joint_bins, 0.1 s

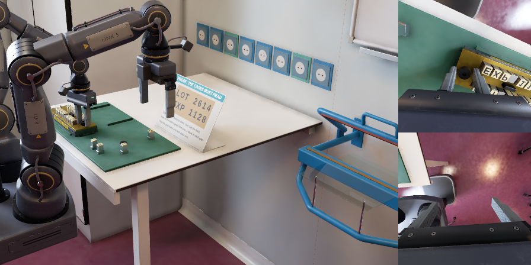R joints 27 -7 10 71 -19 109 -24, 294 -421 338, 0 0 -100, 0 -100 0, 110. L joints -11 12 -4 118 -23 55 -142, 369 208 57, 0 0 -100, -28 96 0, 33. Torso joints 510. Base. Camera -364 -1476 818, 55 73 -41, 80 -60 1

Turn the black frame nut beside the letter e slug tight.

128 128 128 128 128 128 128 255 127 128 127 128 129 128 138 89 128 128 128 128
